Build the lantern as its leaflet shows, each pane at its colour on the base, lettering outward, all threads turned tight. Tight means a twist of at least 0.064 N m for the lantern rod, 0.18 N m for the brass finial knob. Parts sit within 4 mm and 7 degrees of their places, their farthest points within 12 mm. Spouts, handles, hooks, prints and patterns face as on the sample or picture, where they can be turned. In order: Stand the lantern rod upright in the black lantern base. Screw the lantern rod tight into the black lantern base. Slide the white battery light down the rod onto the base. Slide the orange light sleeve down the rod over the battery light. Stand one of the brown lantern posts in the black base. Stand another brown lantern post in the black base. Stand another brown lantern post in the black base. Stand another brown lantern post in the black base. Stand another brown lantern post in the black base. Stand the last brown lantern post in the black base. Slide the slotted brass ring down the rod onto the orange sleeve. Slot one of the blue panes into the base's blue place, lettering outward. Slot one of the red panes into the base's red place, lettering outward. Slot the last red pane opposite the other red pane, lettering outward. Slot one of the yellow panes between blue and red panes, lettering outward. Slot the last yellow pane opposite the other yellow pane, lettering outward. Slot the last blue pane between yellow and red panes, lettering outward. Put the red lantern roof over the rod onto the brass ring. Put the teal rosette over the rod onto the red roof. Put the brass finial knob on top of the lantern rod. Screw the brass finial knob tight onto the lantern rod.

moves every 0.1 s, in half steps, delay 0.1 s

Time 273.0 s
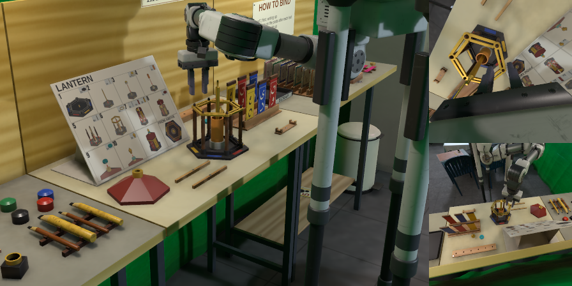C522 R485617649499600500407500463029e510558562

R500452500
R500470500
R500486500
hold
hold
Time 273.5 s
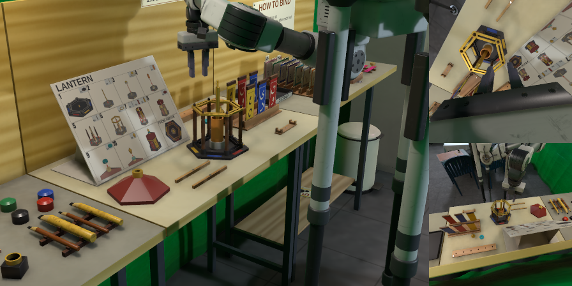C522 R486606649499600500407500463029e512554562

hold
B497498500
B490491500
B481482500
B473473500
B467467499
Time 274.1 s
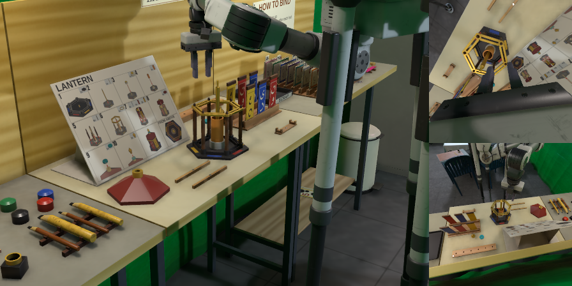C522 R490606648500600500407500463029e517554561

B464464499
B464465499
B468469500
B475476500
B485485500
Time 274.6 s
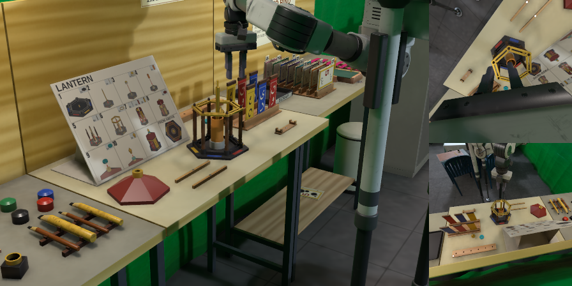C522 R515605643499600500407499463029e541554556

hold
hold
hold
hold
hold
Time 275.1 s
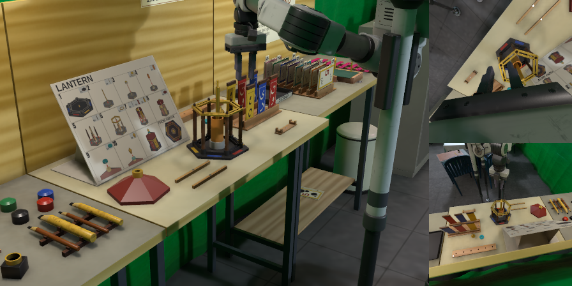C522 R520606642500600500407500463029e546554555

hold
hold
R504496515500506500500
R510492533500512500503
R516496561500522500500
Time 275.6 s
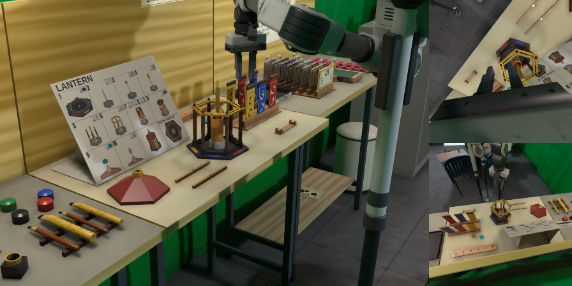C522 R520605642499600500407500464029e546554555

R521502584500530500500e460500570
R526508601500536500500e458496587
R526512605500536500500
R526514605500536500500
R525514604500538500500
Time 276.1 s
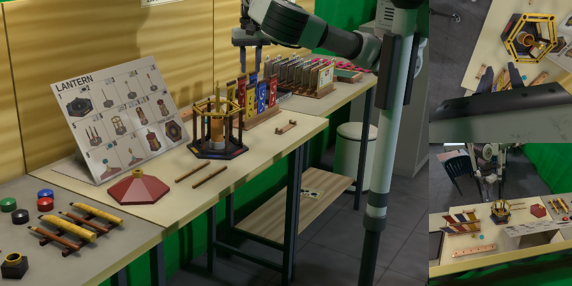C522 R526606664500600500401500490032e536553574

R525516604501538502500e474510599
R527518602501538502500e482510599
R528518604503536500500e487514600
R527520602502536499500e491518602
R525522604500536500500e497522602
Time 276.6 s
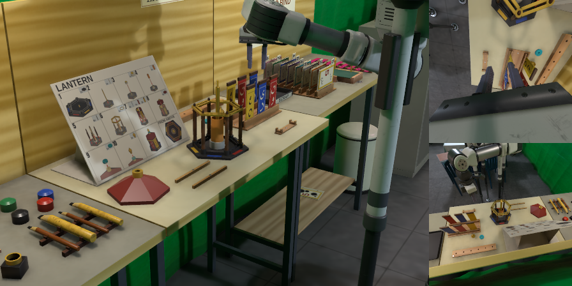C522 R533610691500600500403500523032e530557600

R524524599500536500500e504520602
R522522589501532502500
R518520574501526502500
R515516554503520500500
R509514538502514499500
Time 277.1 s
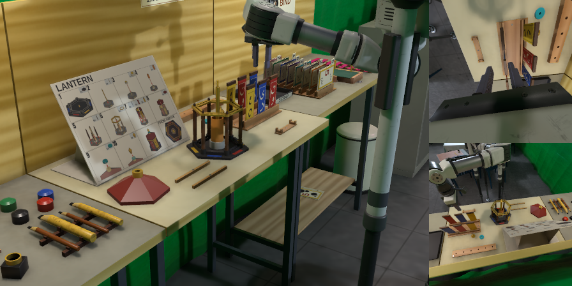C522 R539616715500600500414500551032e531562625

R506512525500510500500
R504512519500506500500
R503508510
R500504503
R499500498501500502500
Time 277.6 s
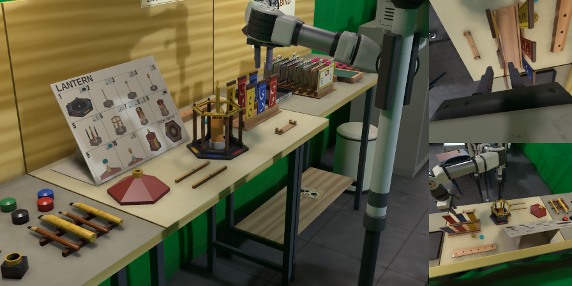C522 R541619722500600500419500558032e532565632

hold
hold
hold
R500512500
R502526499501502502500e498506497
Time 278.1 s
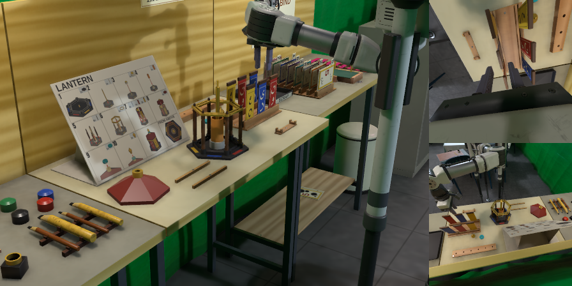C522 R541619722499600501419499558032e532565631

R502540499502502503500e496510495
R500544500e495516494
R499542498501500502500e496516498
R500532500e496514495
R500522500
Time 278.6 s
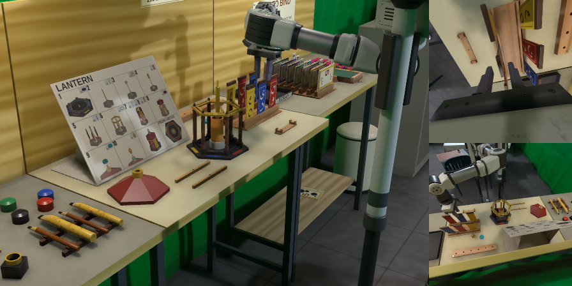C522 R540630722498600502419497559032e531569630

R500514500
R500508500
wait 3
R500500500500500500467
hold
hold
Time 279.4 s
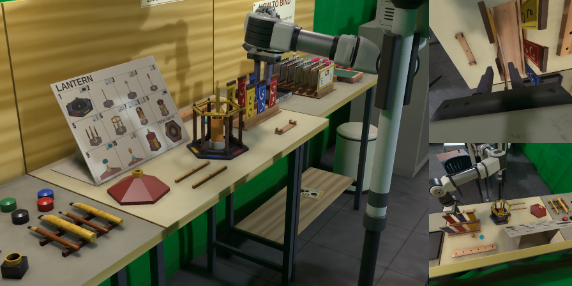C522 R540632722498600502419497559032e530570630

hold
hold
hold
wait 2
R500484500
R500468500
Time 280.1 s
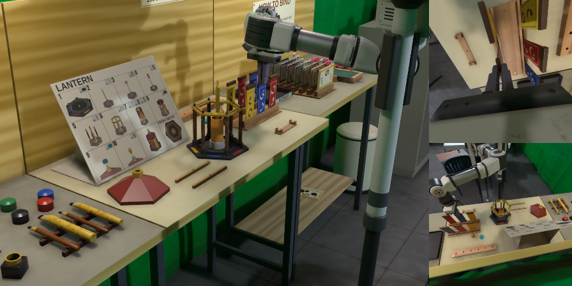C522 R540632722498600502419497559007e530570630

R502452499
R504446495500502500500
R511440472500508500500e500464473
R519438446500514500500e496458448
R524442422500518500500e492466429
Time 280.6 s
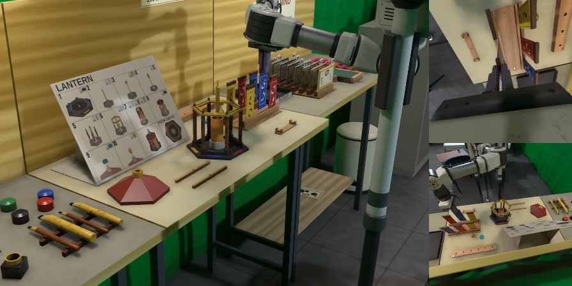C522 R542620719498600502421497561007e531564628

R527450410499522498500e492476419
R525458404499526498500e494482412
R518460401497528500500e497486410
R510460397497530500500e500492407
R500460397498532497500e504498405
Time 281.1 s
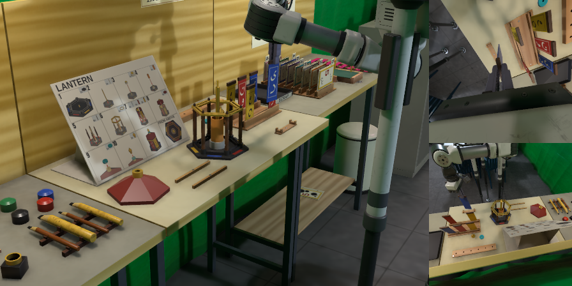C522 R548607696497600503435496576007e529558607

R489464398498534497500e507506402
R477466400499534498500e511512404
R464466402497536500500e515514406
R450468407497536500500e529490408
R436472418499536498500e530492417
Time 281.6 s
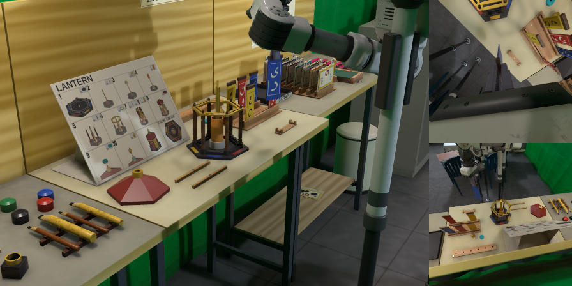C522 R544598670499600502460498592007e532559582

R425474426499536498500e530490430
R415478436499534498500e526490448
R408482444498532501500e520492463
R404488452498532501500e518484477
R400494460498530501500e510488487
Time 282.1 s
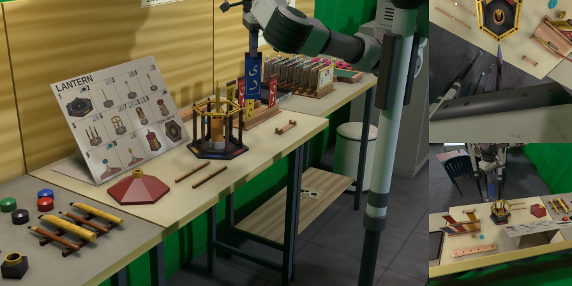C522 R524591652500600501490499600007e539557565

R407500470498526501500e498504501
R422506479501520502500e490516507
R442512489501514502500e492514506
R460514493498510501500
R476516495498506501500
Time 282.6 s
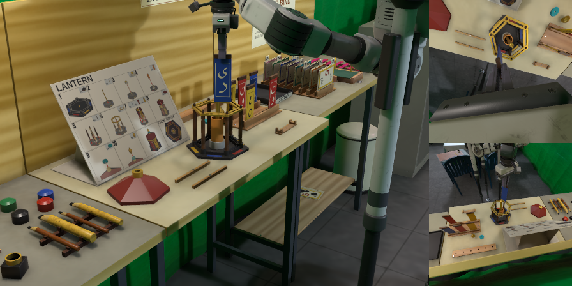C522 R502591645500600501511499599007e539557565

R485516496
R493510498500502500500
R498504501
hold
hold
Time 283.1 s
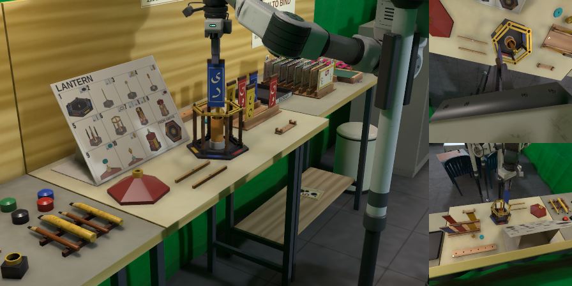C522 R498594644499600500515500599007e538559565

hold
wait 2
R497500490
R496502481500498500500
R494502479
R495502484
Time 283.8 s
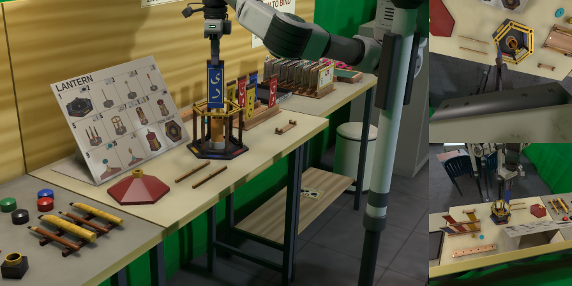C522 R498595641499600500514500599007e538560564

R498506491
R499510496
R500514500
R500516500
R500514500
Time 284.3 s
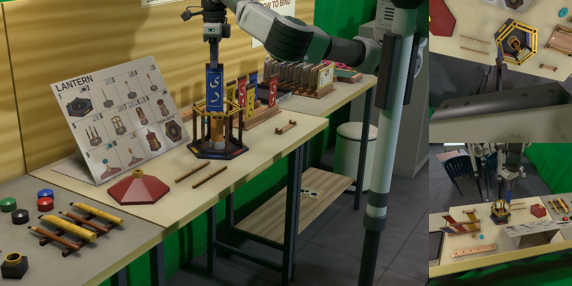C522 R497597640499600500514500599007e539561562

R500512500
R500508500
hold
hold
hold
R500512500e502500496
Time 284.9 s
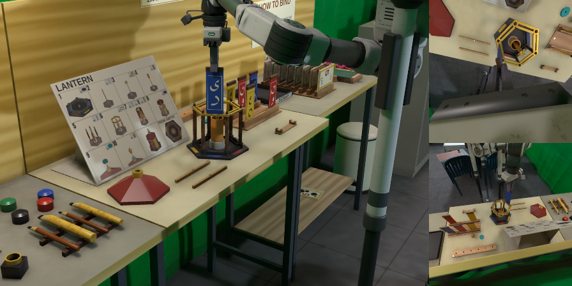C522 R497599640499600500514500599007e538563562

R500528500e502506493
R500552500e500522490
R500570500e497536490
R500582500e497540490
R500582500e499542488
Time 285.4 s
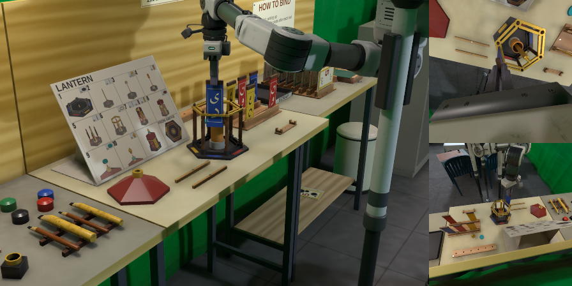C522 R497611640499600500514500599007e538567560

R502570499e500534490
R502554499
R501536502
R500524500
R500516500
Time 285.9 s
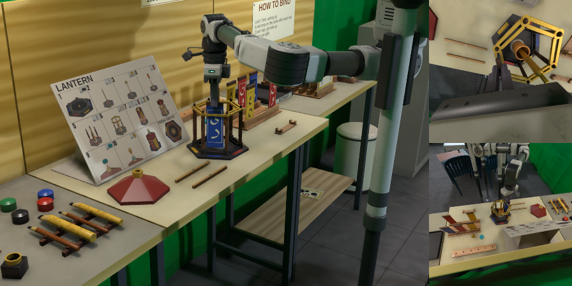C522 R497626640499600500514500599007e538575559

R500512500
hold
R500502500
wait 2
R500506500
R500512500
